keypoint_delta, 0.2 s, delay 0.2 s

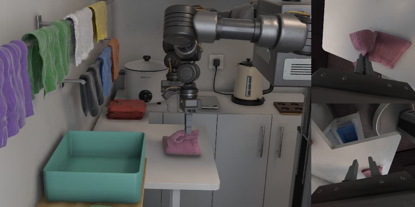R 85 568 1742, -1 91 -42, 100 0 -2, 31. L 124 545 1419, 2 99 -15, -11 15 98, 4. Base. Camera 645, 0 30 95, 100 -1 0

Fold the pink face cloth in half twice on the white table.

R500499500500500501500500501 L500498508500499493499500502 B500500500
